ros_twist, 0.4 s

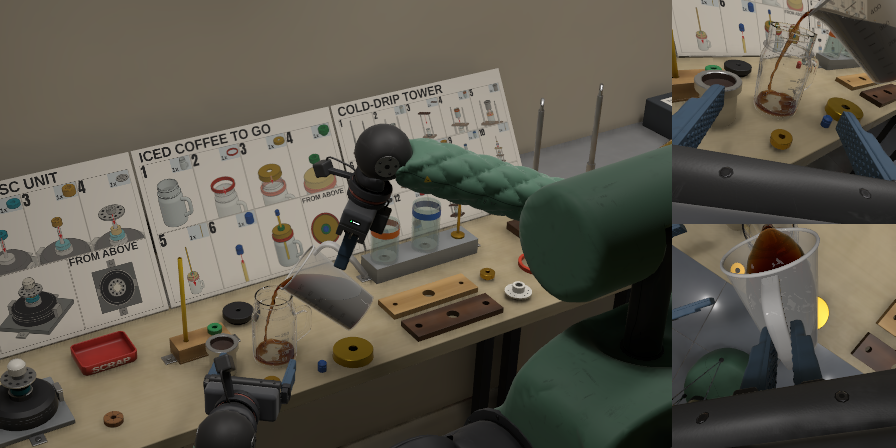R 763 -69 1023, 20 21 -96, 71 -70 0, 14. L 744 104 884, 77 -63 -8, -63 -77 0, 103. Base. Camera -573 736 1979, 75 -44 -50, -51 -86 1

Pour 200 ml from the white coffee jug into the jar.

right_twist: {linear: {x: 0.008, y: 0.007, z: 0.013}, angular: {x: -0.09, y: 0.09, z: 0.00}}
right_gripper: {position: 0.000}
left_twist: {linear: {x: 0.000, y: 0.000, z: 0.000}, angular: {x: 0.00, y: 0.00, z: 0.00}}
left_gripper: {position: 0.103}
cmd_vel: {linear: {x: 0.000, y: 0.000}, angular: {z: 0.000}}
